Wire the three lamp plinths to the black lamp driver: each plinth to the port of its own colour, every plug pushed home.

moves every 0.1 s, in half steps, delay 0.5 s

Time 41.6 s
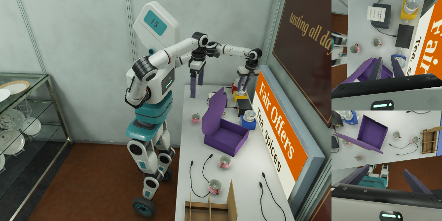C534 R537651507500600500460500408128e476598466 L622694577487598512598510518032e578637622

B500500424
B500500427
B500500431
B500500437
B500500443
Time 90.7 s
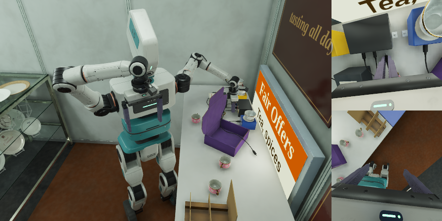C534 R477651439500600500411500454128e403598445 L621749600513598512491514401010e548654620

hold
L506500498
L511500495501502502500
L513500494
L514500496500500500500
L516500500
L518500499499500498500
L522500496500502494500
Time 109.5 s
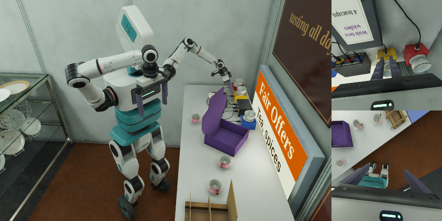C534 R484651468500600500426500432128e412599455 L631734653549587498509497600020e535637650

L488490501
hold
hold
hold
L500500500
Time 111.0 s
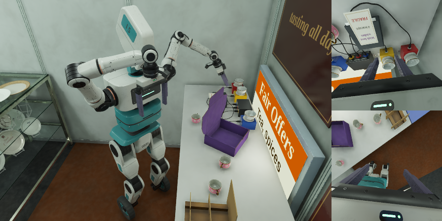C534 R484651468500600500426500432128e412599455 L618720655549587498509497600060e519625652

done
